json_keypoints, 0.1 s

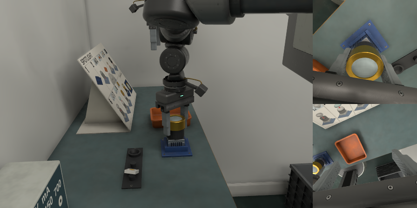R 527 -378 279, 0 0 -100, 0 -100 0, 110. L 440 -90 71, 0 0 -100, 69 73 0, 58. Base. Camera 400 617 414, 13 -93 -35, -99 -12 -3
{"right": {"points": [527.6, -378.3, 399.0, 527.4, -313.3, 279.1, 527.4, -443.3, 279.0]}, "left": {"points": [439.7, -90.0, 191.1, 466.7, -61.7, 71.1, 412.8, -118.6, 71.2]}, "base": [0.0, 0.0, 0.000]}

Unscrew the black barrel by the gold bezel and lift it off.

{"right": {"points": [528.4, -378.3, 398.6, 528.2, -313.2, 278.6, 528.2, -443.2, 278.5]}, "left": {"points": [441.2, -90.3, 190.9, 449.6, -56.7, 71.0, 433.0, -123.9, 70.9]}}
